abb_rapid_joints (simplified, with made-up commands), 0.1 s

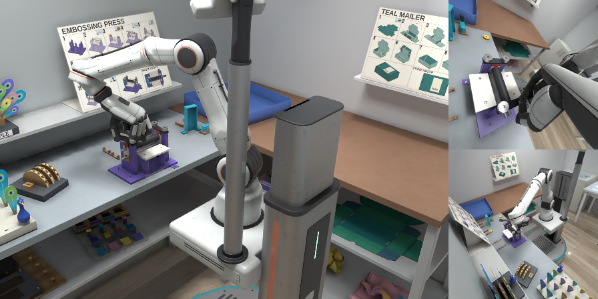R joints -20 18 94 -60 128 113, 485 78 135, 0 0 -100, -74 -67 0, 7, tips 22 46 155, 25 86 156, 9 64 89, -14 61 79, -32 59 72. Torso joints 401. Base. Camera -752 971 889, 60 -66 -46, -73 -68 2
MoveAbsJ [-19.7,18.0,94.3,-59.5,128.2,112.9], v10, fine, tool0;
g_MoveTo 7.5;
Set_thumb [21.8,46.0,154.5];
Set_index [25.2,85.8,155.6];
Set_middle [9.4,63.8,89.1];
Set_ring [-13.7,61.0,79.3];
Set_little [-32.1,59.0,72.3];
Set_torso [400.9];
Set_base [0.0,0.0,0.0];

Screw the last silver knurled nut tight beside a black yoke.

MoveAbsJ [-20.9,16.0,96.7,-60.6,123.7,108.9], v100, fine, tool0;
g_MoveTo 8.6;
Set_thumb [22.9,45.8,154.4];
Set_index [25.4,86.1,155.2];
Set_middle [9.4,63.8,89.0];
Set_ring [-13.6,61.1,79.3];
Set_little [-32.0,59.1,72.4];
Set_base [0.0,-0.1,0.0];
